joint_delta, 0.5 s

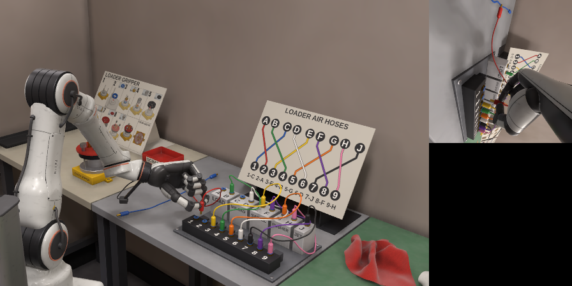R joints 6 12 130 -117 71 45, 493 -301 107, -34 -85 -40, 93 -37 0, 0, tips 25 53 154, 26 79 156, 9 64 89, -14 61 80, -31 59 72. Torso joints 467. Base. Camera -938 -658 890, 91 21 -36, 23 -97 2

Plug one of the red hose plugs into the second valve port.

R516522500472491529501t504524487i504477485m500500500r500500500l501500500 B500500500
